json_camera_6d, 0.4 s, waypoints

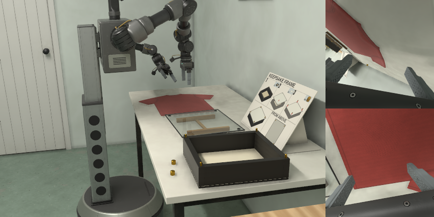R 144 -171 2146, 4 96 29, -21 -28 94, 110. L 55 -218 2559, 45 75 -49, 60 15 78, 110. Base. Camera 639, -4 -95 -29
{"right": {"position": [0.144, -0.171, 2.146], "rotation": [-0.977, 0.096, -0.193, -0.212, -0.280, 0.936], "gripper": 0.110}, "left": {"position": [0.055, -0.218, 2.559], "rotation": [-0.659, 0.649, 0.381, 0.602, 0.150, 0.785], "gripper": 0.110}, "base": [0.000, 0.000, 0.000]}

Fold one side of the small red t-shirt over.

{"right": {"position": [0.144, -0.170, 2.146], "rotation": [-0.977, 0.096, -0.193, -0.212, -0.280, 0.936], "gripper": 0.110}, "left": {"position": [0.142, -0.205, 2.435], "rotation": [-0.193, 0.789, 0.583, 0.923, -0.055, 0.380], "gripper": 0.110}, "base": [0.000, 0.000, 0.000]}
